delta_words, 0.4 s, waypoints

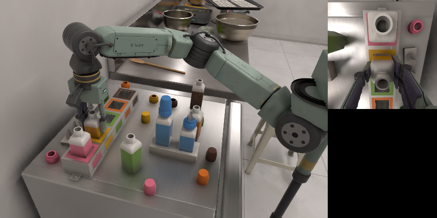R -178 455 543, -1 100 0, -97 -1 26, 41. Base. Camera 538, 3 58 81, 100 -5 0

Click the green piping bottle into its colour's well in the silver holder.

R open 13 B500500500
